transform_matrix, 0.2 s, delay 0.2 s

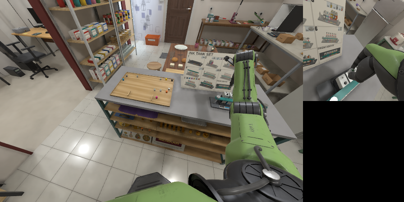R 530 -658 180, 1 0 -100, 12 -99 1, 4, tips 15 34 124, 16 60 125, 7 45 66, -10 42 58. Base. Camera 127 -17 606, 65 -14 -75, -21 -98 0
matrix: 0.992 0.124 0.007 0.530 0.124 -0.992 -0.005 -0.658 0.006 0.006 -1.000 0.180; gripper: 0.004; thumb: 0.015 0.034 0.124; index: 0.016 0.060 0.125; middle: 0.007 0.045 0.066; ring: -0.010 0.042 0.058
base: 0.000 0.000 0.000

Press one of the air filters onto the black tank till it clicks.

matrix: 0.992 0.125 0.009 0.529 0.125 -0.992 -0.004 -0.659 0.008 0.005 -1.000 0.164; gripper: 0.000; thumb: 0.015 0.040 0.123; index: 0.017 0.054 0.123
